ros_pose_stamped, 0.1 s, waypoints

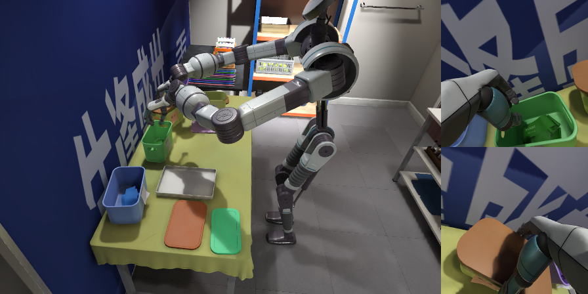R 856 -219 165, -6 -4 -100, 91 -42 -3, 119, tips 22 -17 150, 30 136 150, 6 135 152. L 841 78 216, 12 0 -99, -97 -19 -11, 23, tips 21 -36 153, 30 -79 155, 6 -80 154. Base. Camera 384 1386 1125, 6 -78 -63, -100 -9 2
right_pose: {position: {x: 0.8564, y: -0.2194, z: 0.1651}, orientation: {x: 0.841, y: 0.540, z: -0.035, w: 0.002}}
right_gripper: {position: 0.1190}
right_thumb: {thumb_x: 0.0218, thumb_y: -0.0167, thumb_z: 0.1496}
right_index: {index_x: 0.0296, index_y: 0.1359, index_z: 0.1503}
right_middle: {middle_x: 0.0060, middle_y: 0.1351, middle_z: 0.1520}
left_pose: {position: {x: 0.8415, y: 0.0778, z: 0.2155}, orientation: {x: -0.771, y: 0.634, z: -0.045, w: 0.037}}
left_gripper: {position: 0.0227}
left_thumb: {thumb_x: 0.0214, thumb_y: -0.0363, thumb_z: 0.1532}
left_index: {index_x: 0.0298, index_y: -0.0794, index_z: 0.1549}
left_middle: {middle_x: 0.0060, middle_y: -0.0796, middle_z: 0.1542}
base: {forward: 0.0000, left: 0.0000, turn_left: 0.000}

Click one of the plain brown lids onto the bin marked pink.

right_pose: {position: {x: 0.8575, y: -0.2199, z: 0.1533}, orientation: {x: 0.841, y: 0.541, z: -0.031, w: 0.004}}
right_gripper: {position: 0.1170}
right_thumb: {thumb_x: 0.0217, thumb_y: -0.0078, thumb_z: 0.1512}
right_index: {index_x: 0.0298, index_y: 0.1249, index_z: 0.1540}
right_middle: {middle_x: 0.0070, middle_y: 0.1281, middle_z: 0.1530}
left_pose: {position: {x: 0.8410, y: 0.0774, z: 0.2156}, orientation: {x: -0.771, y: 0.634, z: -0.047, w: 0.037}}
left_gripper: {position: 0.0231}
left_thumb: {thumb_x: 0.0213, thumb_y: -0.0362, thumb_z: 0.1531}
left_index: {index_x: 0.0299, index_y: -0.0793, index_z: 0.1549}
left_middle: {middle_x: 0.0061, middle_y: -0.0798, middle_z: 0.1541}
base: {forward: 0.0002, left: -0.0005, turn_left: 0.000}
